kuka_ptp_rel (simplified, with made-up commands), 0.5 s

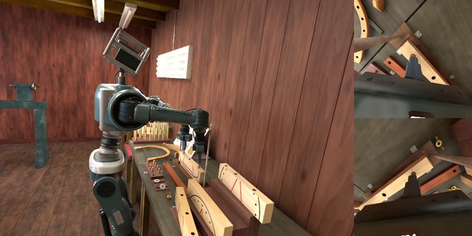R joints 87 14 -112 77 -93 66 -90, 509 -49 161, 8 -2 -100, -41 -91 -2, 0. L joints 83 37 -106 88 -101 69 -90, 505 199 156, 7 5 -100, 58 -81 0, 0. Torso joints 472. Base. Camera -55 -1059 653, 35 92 -19, 94 -34 8

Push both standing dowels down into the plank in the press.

R: PTP_REL {A1 1.88, A2 0.70, A3 0.64, A4 1.91, A5 0.71, A6 1.49, A7 0.89}
R: GRIP(0.1)
L: PTP_REL {A1 1.27, A2 0.70, A3 0.35, A4 1.69, A5 0.40, A6 1.23, A7 0.60}
L: GRIP(0.1)
SET_torso({t1 -1.5})
